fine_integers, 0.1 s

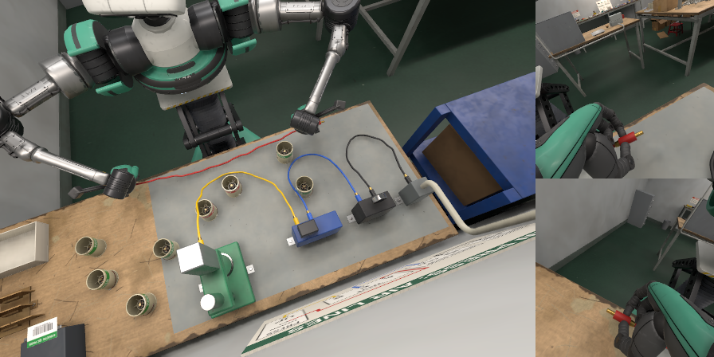R 341 -321 857, 6 -32 -94, -100 -5 -4, 0, tips 18 35 106, 18 57 108, 7 45 63, -10 42 56, -22 42 51. L 357 358 857, 7 33 -94, 100 -9 4, 0, tips 18 -36 105, 19 -57 107, 7 -45 62, -10 -42 56, -22 -42 51. Base. Camera 804 84 1609, -39 6 -92, 34 94 -8
34111,-32059,85653,21114,-20152,3987,40,1833,3536,10561,1846,5682,10790,678,4471,6267,-1031,4187,5624,-2196,4182,5079,35666,35761,85665,-21456,-19786,-4098,21,1762,-3581,10547,1881,-5733,10743,677,-4472,6248,-981,-4199,5617,-2185,-4153,5122,0,0,0

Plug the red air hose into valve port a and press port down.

35048,-31681,90737,22742,-19108,5217,0,2119,5946,8889,2447,3278,8880,680,4478,6265,-1022,4328,5560,-2157,4184,5056,36494,35384,90945,-23041,-18649,-5128,0,2090,-5978,8892,2370,-3406,8957,679,-4455,6241,-1060,-4337,5550,-2132,-4085,5135,-3,0,0
